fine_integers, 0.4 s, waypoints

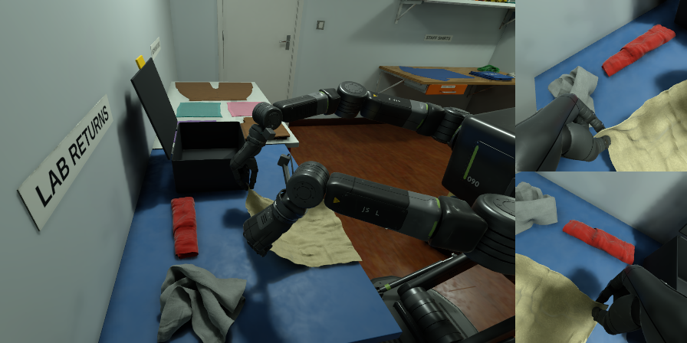R 702 -228 94, -24 21 -95, 97 0 -24, 0, tips 15 41 123, 16 55 124, 6 45 63, -10 43 56, -22 42 51. L 702 9 95, -23 -21 -95, -97 0 24, 0, tips 16 -40 124, 17 -53 125, 7 -45 63, -10 -43 56, -22 -42 51. Base. Camera 828 437 577, -19 -82 -53, -98 19 5
70195,-22757,9405,-20226,-19672,374,0,1543,4058,12320,1637,5478,12416,639,4505,6268,-1045,4268,5558,-2207,4171,5086,70245,888,9493,20186,-19730,-315,0,1556,-4043,12402,1653,-5287,12516,651,-4474,6305,-1001,-4317,5588,-2184,-4168,5113,0,0,0

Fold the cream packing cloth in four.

70636,-22748,9285,-20256,-19687,339,0,1634,5274,11830,1823,4281,11921,631,4447,6340,-1066,4290,5527,-2165,4170,5086,70791,911,9284,20185,-19725,-342,0,1730,-5547,11823,1922,-3683,11827,646,-4390,6356,-1013,-4343,5566,-2146,-4166,5115,-22,0,0
